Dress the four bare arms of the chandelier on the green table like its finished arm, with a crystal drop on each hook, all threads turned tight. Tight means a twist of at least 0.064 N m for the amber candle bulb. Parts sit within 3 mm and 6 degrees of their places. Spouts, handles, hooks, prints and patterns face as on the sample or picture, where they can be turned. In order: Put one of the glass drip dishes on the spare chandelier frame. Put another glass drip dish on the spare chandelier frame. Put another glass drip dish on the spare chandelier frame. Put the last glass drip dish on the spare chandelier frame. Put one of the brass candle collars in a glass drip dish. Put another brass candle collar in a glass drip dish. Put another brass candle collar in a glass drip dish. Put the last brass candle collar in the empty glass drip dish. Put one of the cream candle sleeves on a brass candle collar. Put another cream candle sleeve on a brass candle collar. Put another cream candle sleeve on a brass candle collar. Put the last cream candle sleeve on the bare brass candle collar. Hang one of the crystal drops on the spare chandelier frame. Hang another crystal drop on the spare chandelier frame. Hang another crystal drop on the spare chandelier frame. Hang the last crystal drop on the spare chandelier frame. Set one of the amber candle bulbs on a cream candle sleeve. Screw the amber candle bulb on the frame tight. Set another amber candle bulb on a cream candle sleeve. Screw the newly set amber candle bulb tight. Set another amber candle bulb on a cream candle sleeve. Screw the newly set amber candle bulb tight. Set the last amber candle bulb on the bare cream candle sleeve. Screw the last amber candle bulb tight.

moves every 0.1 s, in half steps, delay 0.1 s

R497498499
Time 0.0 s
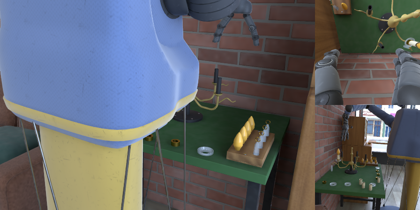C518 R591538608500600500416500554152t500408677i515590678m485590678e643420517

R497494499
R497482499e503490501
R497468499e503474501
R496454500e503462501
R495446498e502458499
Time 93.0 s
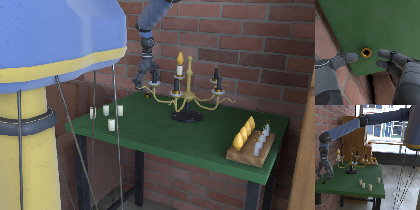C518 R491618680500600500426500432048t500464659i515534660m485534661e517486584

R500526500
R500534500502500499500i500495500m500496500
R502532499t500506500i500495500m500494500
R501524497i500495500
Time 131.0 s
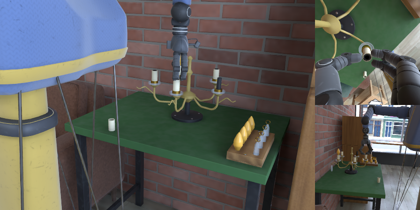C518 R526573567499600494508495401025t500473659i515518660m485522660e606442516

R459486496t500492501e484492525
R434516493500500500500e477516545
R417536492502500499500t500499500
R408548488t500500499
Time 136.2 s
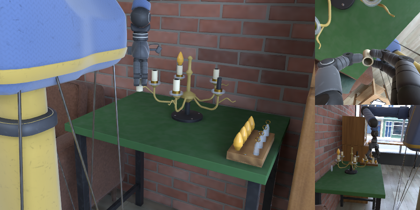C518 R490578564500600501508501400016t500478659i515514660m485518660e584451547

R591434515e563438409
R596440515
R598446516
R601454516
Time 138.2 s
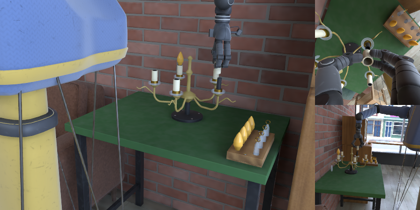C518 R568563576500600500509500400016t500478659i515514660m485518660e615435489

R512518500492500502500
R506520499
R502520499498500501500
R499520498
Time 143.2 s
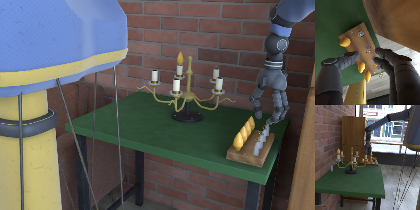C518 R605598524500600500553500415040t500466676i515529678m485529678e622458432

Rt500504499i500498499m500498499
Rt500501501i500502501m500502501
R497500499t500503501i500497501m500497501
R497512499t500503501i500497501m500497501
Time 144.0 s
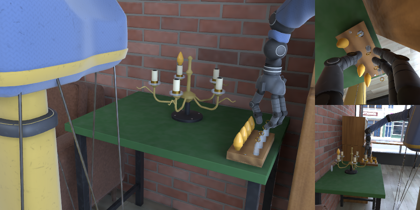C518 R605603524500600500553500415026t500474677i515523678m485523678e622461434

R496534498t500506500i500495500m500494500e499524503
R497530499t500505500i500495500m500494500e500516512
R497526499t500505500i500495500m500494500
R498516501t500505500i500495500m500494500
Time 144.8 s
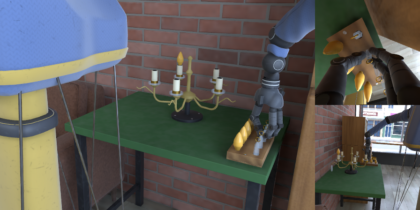C518 R605614524500600500552500415003t500486677i515512679m485510679e622467436

Rt500507497i500496498m500495497
hold
hold
Ri500496498
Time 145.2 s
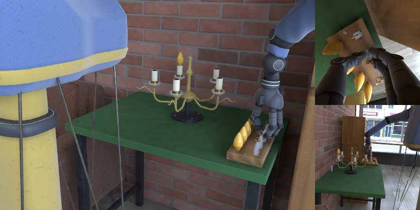C518 R605614524500600500552500415002t500487676i515512678m485510678e622467436

Rt500505498
hold
hold
R497488499
R497478499
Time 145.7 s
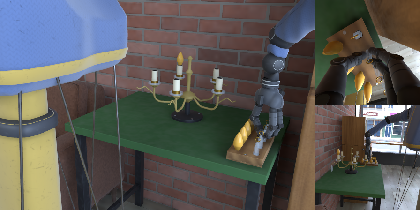C518 R605614524500600500552500415002t500487676i515512678m485510678e622467436

R497468499
R497464499
R498458501500502500500
R498454501500506500500
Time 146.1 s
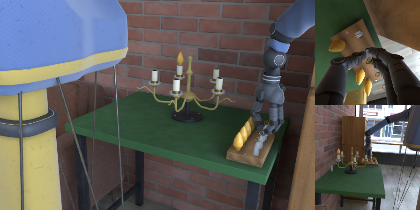C518 R605609524500600500552500415002t500487676i515512678m485510678e622465434

R494442506500516500500
R490432515500528500500e500478496
R484434537502542499500e503478517
R477440557502554499500e505484541
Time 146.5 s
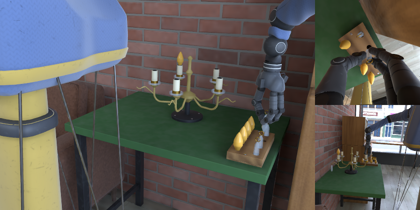C518 R605598525500600501542501409002t500487676i515512678m485510678e622462431

R473450570502566499500e506492556
R472456576502578499500e507492565
R470462577503584501500e505496566
R471466574503584501500e503498563
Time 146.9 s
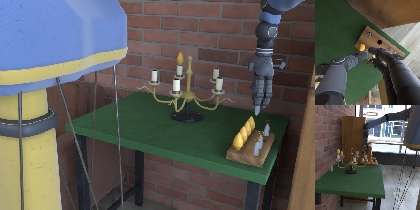C518 R600587539501600502496502400002t500487676i515512678m485510678e623458441

R472470576504586500500e501500564
R473472578505586502500e500502564
R475472581505588502500e498500565
R478474584506590503500e495504569
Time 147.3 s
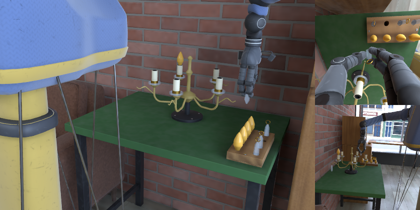C518 R594581555502600504438505421002t500487676i515512678m485510678e623458456

R481476589506592503500e495508572
R487478590506596503500e491508574
R489484591506598503500e488514576
R499484595509596504500
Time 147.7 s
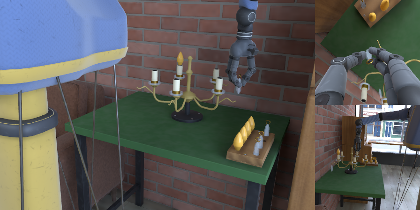C518 R591577574504600506403505477002t500487676i515512678m485510678e622458472

R505490594510596506500
R511494593510598506500e483522567
R515498592510596506500e480518571
R518500593510596506500e479524565
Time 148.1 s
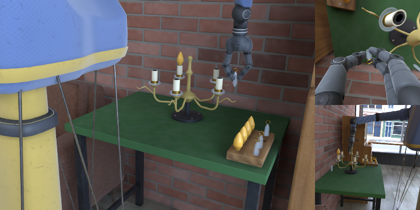C518 R592575594505599509412500547002t500487676i515512678m485510678e618462487

R522502591511592507500e477530566
R523504590511586507500e475530565
R524506587510574506500e473526566
R523506581509560504500
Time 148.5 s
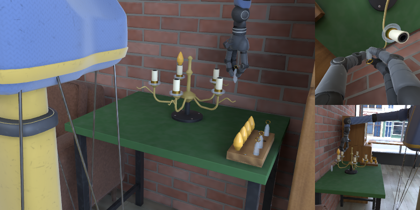C518 R597576614506599512460492591002t500487676i515512678m485510678e613467501

R520512567506548503500
R514518549505534502500
R509526532504520500500
R503538514
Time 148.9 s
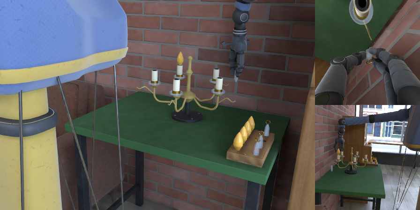C518 R602579629507599513496487599002t500487676i515512678m485510678e608471513

R499544503502502499500
R498548497
R498548497
R497548499
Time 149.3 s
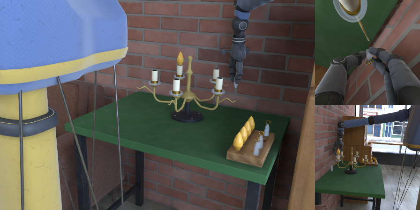C518 R603589631507599514500486599002t500487676i515512678m485510678e606477515

R496542500e491522512
R496532498
R497516499
hold
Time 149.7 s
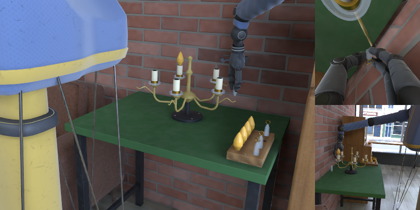C518 R603598631507599514500486599002t500487676i515512678m485510678e605481516

R497498499
hold
hold
R490498503
R482498505
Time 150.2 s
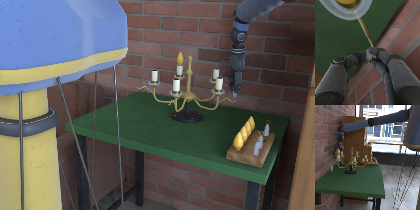C518 R603599631508599514500486599002t500487676i515512678m485510678e605482516

R473500509500498500500
R468502509
R470504503500498500500
R476506498500498500500
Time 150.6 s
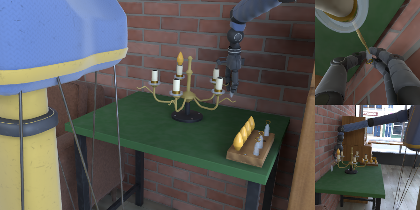C518 R598600633507599514499486599002t500487676i515512678m485510678e604483518

R477506492495498503500
R481506490490500506500
R482506492485500506500
R483508491483500507500
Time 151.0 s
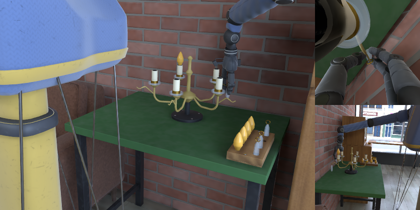C518 R594602632505599511498489599002t500487676i515512678m485510678e602484520

R486508492485500506500
R490506494490500506500
R495502496
hold
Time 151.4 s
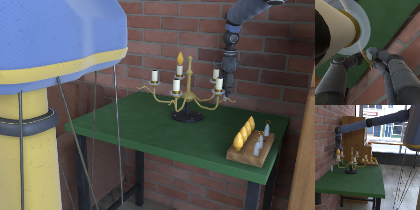C518 R591604630500600501498499600001t500487676i515512678m485510678e598485526

hold
hold
R497496499
hold
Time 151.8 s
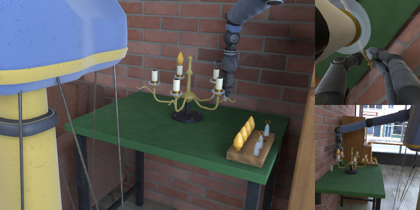C518 R591604630500600500498500600001t500487676i515512678m485510678e598485527

R497498499
hold
R497496499
hold
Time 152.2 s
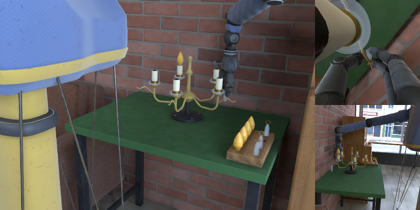C518 R591604630500600500498500600001t500487676i515512678m485510678e598485527

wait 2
Rt500504499i500498500m500496499
R496500498t500501500i500499500m500499500
R495504498t500499500i500501500m500501500
Rt500498500i500502500m500502500
R497504499t500496500i500504500m500504500
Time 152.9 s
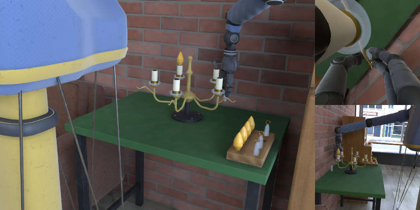C518 R591604630500600500498500600003t500486677i515512678m485510678e598485527

Rt500495500i500505500m500506500
Rt500487500i500515500m500517500
Rt500481500i500520500m500522500
Ri500516500m500518500
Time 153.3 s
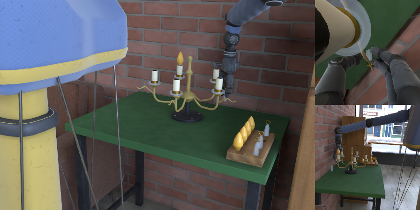C518 R591605630500600500498500600016t500480677i515519678m485517678e597486527

Rm500510500
Rm500503500
hold
R497496499
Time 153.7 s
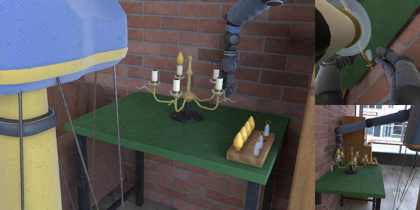C518 R591605630500600500498500600048t500464677i515534678m485534678e597485527

R497492499
R497486499
R497480502
R498472504
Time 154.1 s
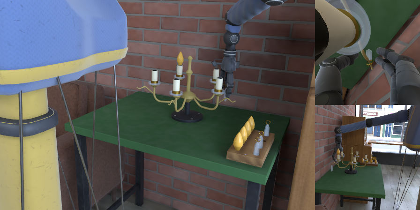C518 R591604630500600500498500600048t500464677i515534678m485534678e598485527

R498464504e498470513
R497456502e501450513
R498450501e501444511
R497450499e500448509
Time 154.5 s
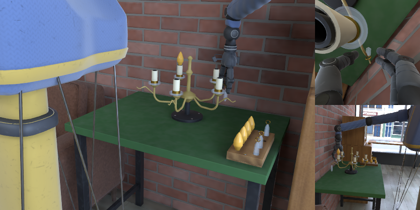C518 R591597631500600500498500600048t500464677i515534678m485534678e598478528

R497458499e498460513
R496470498e497470511
R497484499e495488512
hold
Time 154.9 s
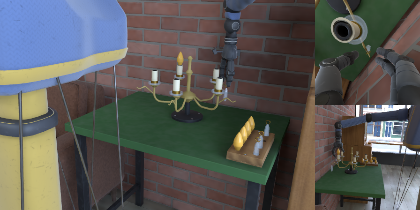C518 R591589631500600500498500600048t500464677i515534678m485534678e599468528

hold
hold
hold
hold
